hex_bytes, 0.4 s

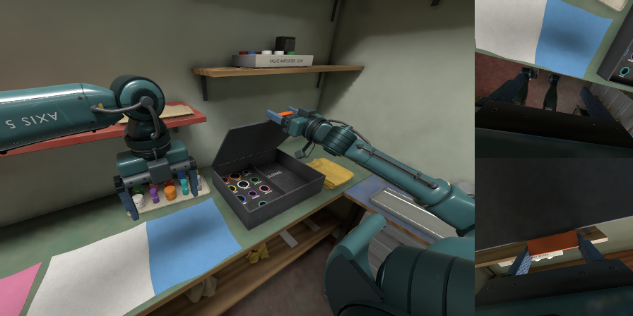R 143 151 564, -52 -12 85, -85 -1 -52, 80. L -149 258 268, 0 100 0, 84 0 55, 110. Base. Head -33 30. Camera 498, 0 50 87, 100 0 0

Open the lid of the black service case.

7057F3A187FE7548014C7800800800800800800000800800800800800
